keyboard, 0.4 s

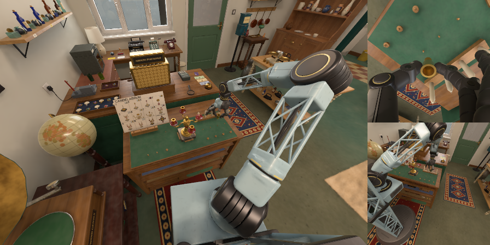R 295 742 730, 0 100 2, -88 -1 48, 21, tips 0 -24 175, 30 95 176, 0 20 177, -30 100 174. Base. Head -8 49. Camera 909, 0 75 66, 100 0 0

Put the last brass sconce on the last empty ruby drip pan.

> a73 r53 s23 e13 x15
